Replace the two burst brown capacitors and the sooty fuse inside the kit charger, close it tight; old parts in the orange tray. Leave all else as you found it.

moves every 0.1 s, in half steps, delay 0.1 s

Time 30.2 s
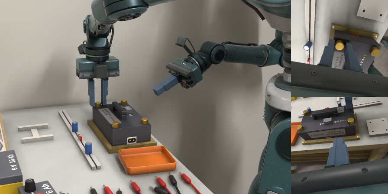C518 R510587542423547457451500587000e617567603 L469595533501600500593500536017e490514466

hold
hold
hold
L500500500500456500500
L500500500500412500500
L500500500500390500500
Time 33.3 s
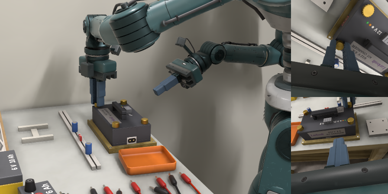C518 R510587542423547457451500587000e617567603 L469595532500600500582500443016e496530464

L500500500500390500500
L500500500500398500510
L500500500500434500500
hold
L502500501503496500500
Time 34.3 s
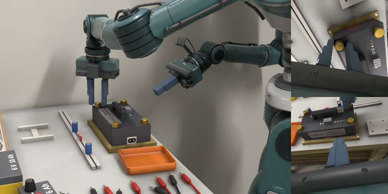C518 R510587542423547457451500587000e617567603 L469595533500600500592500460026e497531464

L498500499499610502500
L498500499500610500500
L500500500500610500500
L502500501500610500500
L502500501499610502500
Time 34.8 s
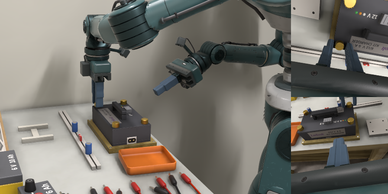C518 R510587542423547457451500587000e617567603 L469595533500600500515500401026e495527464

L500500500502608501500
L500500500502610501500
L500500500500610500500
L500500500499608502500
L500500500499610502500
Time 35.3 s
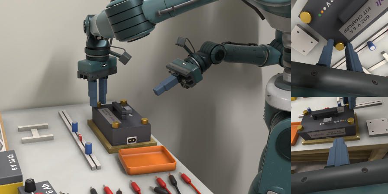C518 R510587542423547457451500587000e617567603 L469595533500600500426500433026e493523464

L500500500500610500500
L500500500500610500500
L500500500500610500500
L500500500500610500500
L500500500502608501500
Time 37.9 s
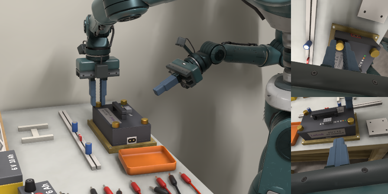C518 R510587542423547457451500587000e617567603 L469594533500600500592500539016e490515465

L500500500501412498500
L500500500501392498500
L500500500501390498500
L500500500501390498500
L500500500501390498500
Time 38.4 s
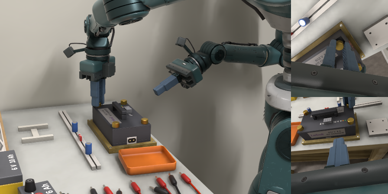C518 R510587542423547457451500587000e617567603 L469594533500600499527501596016e491517465

L500500500501390498500
L500500500501390498500e501504498
L500500500503390500500
L500500500503390500500
L500500500503390500500
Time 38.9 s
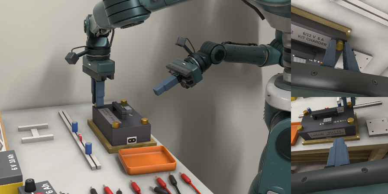C518 R510587542423547457451500587000e617567603 L469594533500600499433501575016e491518465

L500500500503392500500
L500500500503390500500
L500500500500390500500
L500500500500390500500
L500500500500390500500
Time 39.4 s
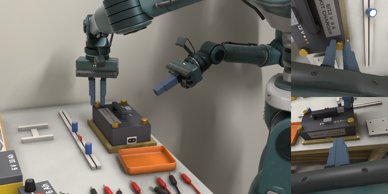C518 R510587542423547457451500587000e617567603 L469594533500600500401500485016e492521464

L500500500500390500500
L500500500501390498500
L500500500501392498500
L500500500501390498500
L500500500501390498500
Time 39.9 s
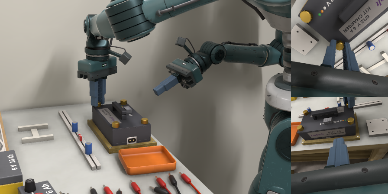C518 R510587542423547457451500587000e617567603 L469594533500600499459499409016e494525464

L500500500501390498500
L500500500501390498500
L500500500501390498500
L500500500503392500500e505510497
L500500500503392500500
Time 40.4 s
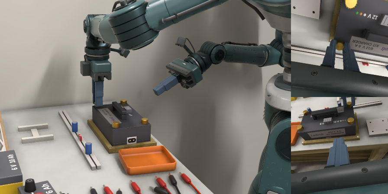C518 R510587542423547457451500587000e617566603 L469594533500600499554499416016e495528464

L500500500503390500500
L500500500503390500500
L500500500503390500500
L500500500502398501510
L500500500502434501500
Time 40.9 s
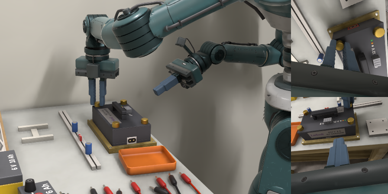C518 R510587542423547457451500587000e617566603 L469594532500600500600500497019e498533464

L500500500500474500500
hold
L502500501500508500500
L502500501502546501500
L500500500500584500500
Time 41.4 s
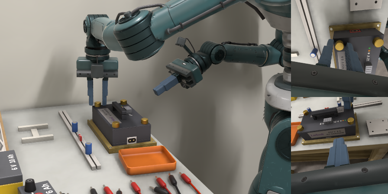C518 R510587542423547457451500587000e617566603 L469595533500600500600500496026e498533464

L498500499500604500500
L499500502500610500500
L500500500499610502500
L500500500500610503500
L500500500502608501500
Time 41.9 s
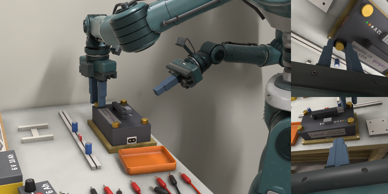C518 R510587542423547457451500587000e617566603 L469595533500600500553500415026e496528463

L500500500500610500500
L500500500499610502500
L500500500499610502500
L500500500500610500500
L500500500500610500500
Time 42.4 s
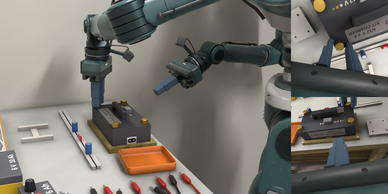C518 R510587542423547457451500587000e617566603 L469595533500600500457500410026e494525464

L500500500500610500500
L500500500499610502500
L500500500502610501500
L502500501502610501500
L500500500499608502500
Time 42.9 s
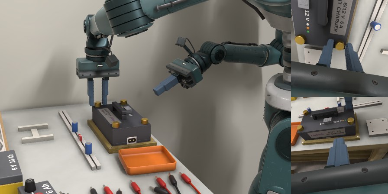C518 R510587542423547457451500587000e617566603 L469595533500600500401500487026e493521464

L500500500499610502500
L500500500500610500500
L501500498500610500500
L500500500500610500500
L500500500500610500500
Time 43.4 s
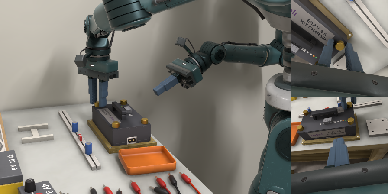C518 R510587542423547457451500587000e617566603 L469595533500600500435500576026e492519464

L500500500499610502500
L500500500499610502500
L500500500500610500500
L500500500500608500500
L500500500500608500500
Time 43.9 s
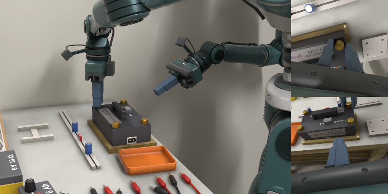C518 R510587542423547457451500587000e617566603 L469595532500600500529500596026e491516465

L500500500500610500500
L500500500499610502500
L500500500500602503500
L500500500500566500500
hold
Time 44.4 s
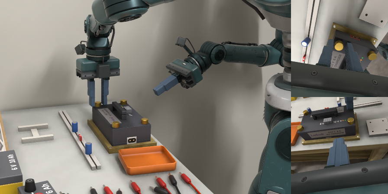C518 R510587542423547457451500587000e617566603 L469595532500600500592500540026e490514465

L500500500500504500500
L502500501500500500483
hold
hold
L500500500
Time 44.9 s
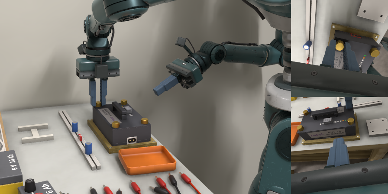C518 R510587542423547457451500587000e617566603 L469595532500600500592500538016e490514466

hold
hold
L500500500500456500500
L500500500500412500500
L500500500501390498500
L500500500501390498500
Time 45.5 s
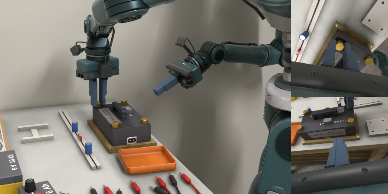C518 R510587542423547457451500587000e617566603 L469595533500600500562500578016e491516465

L500500500501390498500
L500500500501390498500
L500500500501390498500e501502496
L500500500501392498500
L500500500501390498500
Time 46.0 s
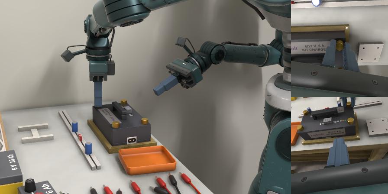C518 R510587542423547457451500587000e617567603 L469595533500600499468501595016e491517465

R500500500 L500500500503390500500
L500500500503390500500
L500500500503392500500
L500500500501390498500
L500500500501390498500
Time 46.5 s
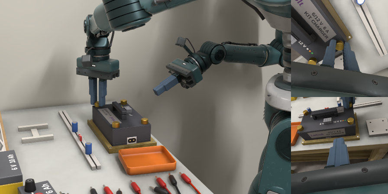C518 R510587542423547457451500587000e617567603 L469595533500600500403500525016e492520464

L500500500501390498500
L500500500501390498500
L500500500501390498500
L500500500501390498500
L500500500501390498500
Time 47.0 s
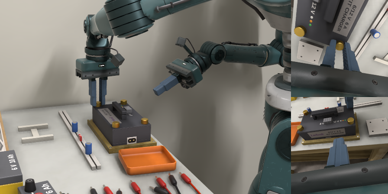C518 R510587542423547457451500587000e618567603 L469595533500600500427499432016e493523464

L500500500501392498500
L500500500501392498500
L500500500501390498500
L502500501503390500500
L502500501503390500500
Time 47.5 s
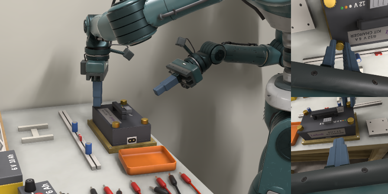C518 R510587542423547457451500587000e618567603 L469595532500600499517499401016e495527464

L502500501504390498500
L500500500504392498500e505510497
L500500500503390500500
L500500500501388498500
L499500502501390498500
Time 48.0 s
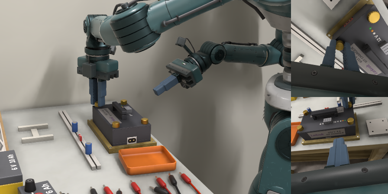C518 R510587542423547457451500587000e618566603 L469595532500600500592500461016e497530464

L499500502501398498510
L499500502501434498500
L500500500500476500500
hold
L501500498500508500500
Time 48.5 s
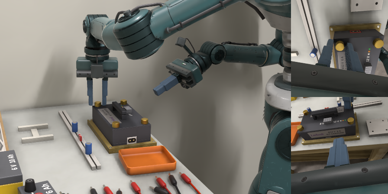C518 R510587542423547457451500587000e618566603 L469594533500600500600500509026e498533464

L500500500500544500500
L500500500500584500500
L500500500500604500500
L500500500502610501500
L500500500500610503500
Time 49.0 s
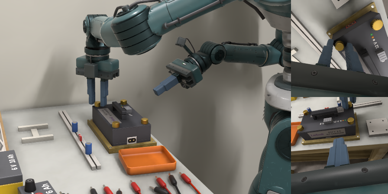C518 R510587542423547457451500587000e618566603 L469594533500600500582500442026e496530464

L500500500499610502500
L500500500499610502500
L500500500500608500500
L500500500500608500500
L500500500500610500500
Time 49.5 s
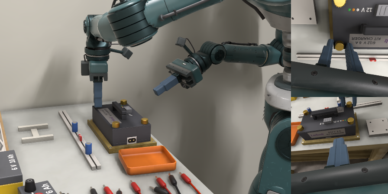C518 R510587542423547457451500587000e618566603 L469594533500600500497500400026e494526464

L500500500499612502500
L500500500500610503500
L502500501502608501500
L501500498500608500500
L500500500500610500500
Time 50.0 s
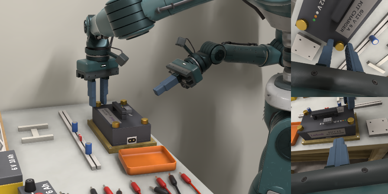C518 R510587542423547457451500587000e618566603 L469595533500600500414500449026e493522464

L500500500499610502500
L500500500499608502500
L500500500500608500500
L500500500500610500500
L500500500500610500500
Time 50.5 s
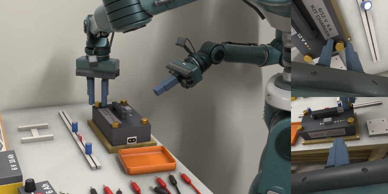C518 R510587542423547457451500587000e618566603 L469595532500600500411500545026e492519464

L500500500500610500500
L500500500499610502500
L500500500500610503500
L502500501500610500500
L500500500500610500500
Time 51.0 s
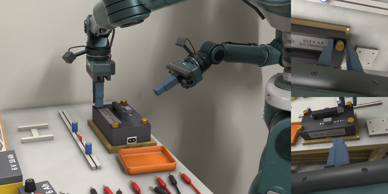C518 R510587542423547457451500587000e618566603 L469595533500600500489500599026e491517465

L500500500500608500500
L500500500500608500500
L500500500499610502500
L500500500499610502500
L500500500500602500500
